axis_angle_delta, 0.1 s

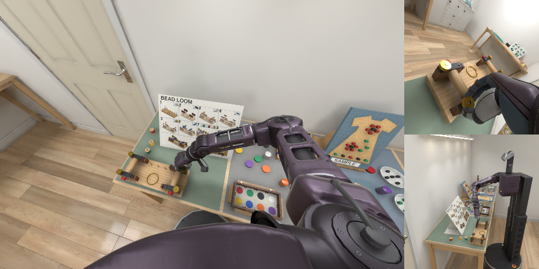R 365 41 89, 0 -1 -100, 3 100 -1, 17, tips 12 25 104, 21 54 105, 5 55 105, -8 34 52, -18 33 47. Base. Head -8 55. Camera 123 -11 698, 57 -8 -82, -14 -99 0

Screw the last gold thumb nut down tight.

position: 0.1 0.0 0.1; rotation: 0.00 0.00 -1.00 24.8; gripper: 0.2; thumb: 0.4 2.4 -0.9; index: -0.3 -1.3 -0.4; middle: 0.0 -1.3 -0.5; ring: 0.0 0.0 -0.2; little: 0.1 0.1 -0.2
base: 0.0 0.0 0.0
head: -0.2 -0.1
